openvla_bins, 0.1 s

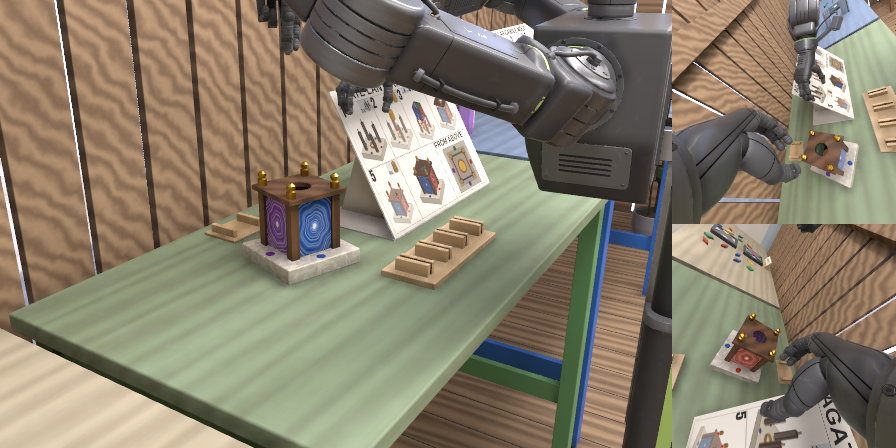R 55 -208 1230, -4 95 31, -92 9 -37, 60, tips 12 3 104, 20 75 106, 5 75 105, -8 34 56, -18 33 50. L -67 -259 992, 1 93 36, 0 36 -93, 27, tips 12 -20 105, 20 -59 106, 5 -59 105, -8 -33 55, -18 -33 50. Base. Camera 502, -1 -93 -36

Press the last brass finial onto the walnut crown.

done
